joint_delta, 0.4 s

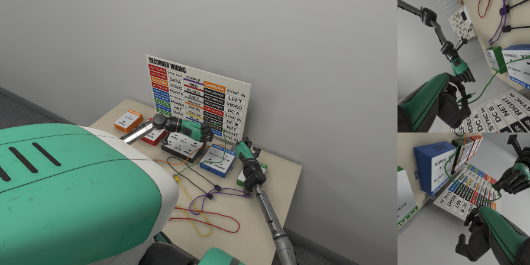R joints 41 32 -55 87 -11 -13 -24, 658 -73 189, 98 -12 -17, 12 99 0, 11, tips 18 29 106, 18 66 108, 6 44 74, -10 40 66, -21 39 60. L joints 35 36 -31 88 108 -45 -145, 605 95 237, 87 -42 -25, 43 90 0, 0, tips 19 -35 106, 21 -54 108, 6 -45 62, -10 -43 56, -22 -42 51. Torso joints 319. Base. Camera -21 -220 917, 61 37 -70, 51 -86 -1

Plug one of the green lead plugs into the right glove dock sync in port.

R388446633433385624466499t500499500i500500500m500500500r500500500l500500500 L530373372394128781819501t501490495i499510493r500500500l501501501 B500500500
